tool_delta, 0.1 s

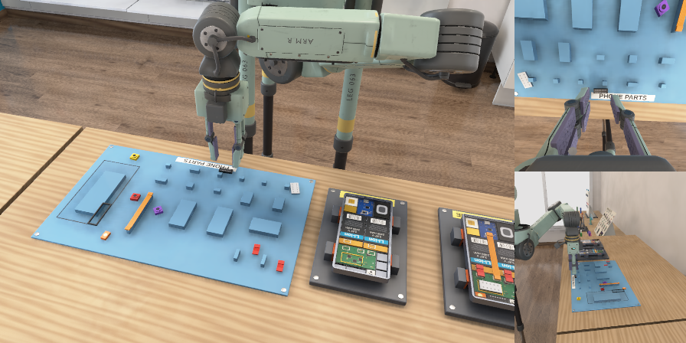R -62 523 658, 0 100 0, -98 0 22, 35. Camera 1433, 0 66 75, 100 0 0

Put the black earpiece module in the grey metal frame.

R499501507499500500500
